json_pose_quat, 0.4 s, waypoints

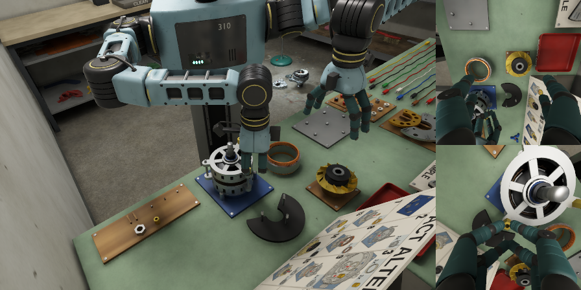R 448 52 123, 0 0 -100, -96 28 0, 6, tips 19 -13 128, 19 9 129, -19 5 128, -19 -4 128. L 423 240 221, 0 0 -100, 87 49 0, 110, tips 19 63 131, 19 -63 131, -19 -63 131, -19 63 132. Base. Camera 917 -51 611, -76 3 -65, 11 99 -9
{"right": {"position": [0.448, 0.052, 0.123], "rotation": [0.001, -0.599, 0.801, 0.001], "gripper": 0.006, "thumb": [0.019, -0.013, 0.128], "index": [0.019, 0.009, 0.129], "middle": [-0.019, 0.005, 0.128], "ring": [-0.019, -0.004, 0.128]}, "left": {"position": [0.423, 0.240, 0.221], "rotation": [0.000, 0.504, 0.864, 0.001], "gripper": 0.110, "thumb": [0.019, 0.063, 0.131], "index": [0.019, -0.063, 0.131], "middle": [-0.019, -0.063, 0.131], "ring": [-0.019, 0.063, 0.132]}, "base": [0.000, 0.000, 0.000]}

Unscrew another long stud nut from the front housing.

{"right": {"position": [0.434, 0.051, 0.123], "rotation": [-0.001, -0.863, 0.506, 0.002], "gripper": 0.000, "thumb": [0.019, -0.006, 0.126], "index": [0.019, -0.001, 0.125], "middle": [-0.019, -0.004, 0.124], "ring": [-0.019, 0.005, 0.124]}, "left": {"position": [0.423, 0.241, 0.221], "rotation": [0.000, 0.504, 0.864, 0.000], "thumb": [0.019, 0.064, 0.131], "index": [0.019, -0.064, 0.131], "middle": [-0.019, -0.064, 0.131]}}
